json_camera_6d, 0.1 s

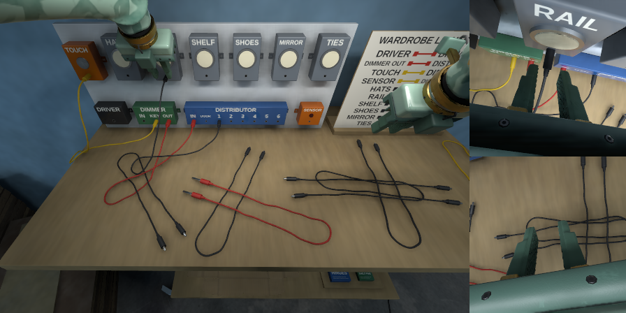R 313 -61 436, -1 24 97, 100 1 1, 26. L -190 -218 549, -1 23 97, 100 1 1, 24. Base. Head 0 45. Camera 472, 0 -71 -71
{"right": {"position": [0.313, -0.061, 0.436], "rotation": [0.006, -0.970, 0.245, 1.000, 0.009, 0.011], "gripper": 0.026}, "left": {"position": [-0.190, -0.218, 0.549], "rotation": [0.007, -0.973, 0.229, 1.000, 0.009, 0.008], "gripper": 0.024}, "base": [0.000, 0.000, 0.000], "head": [0.002, 0.786]}

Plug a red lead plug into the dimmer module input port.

{"right": {"position": [0.313, -0.061, 0.436], "rotation": [0.006, -0.970, 0.244, 1.000, 0.008, 0.010], "gripper": 0.026}, "left": {"position": [-0.187, -0.191, 0.502], "rotation": [-0.030, -0.973, 0.230, 0.999, -0.022, 0.039], "gripper": 0.007}, "base": [0.000, 0.000, 0.000], "head": [0.001, 0.786]}
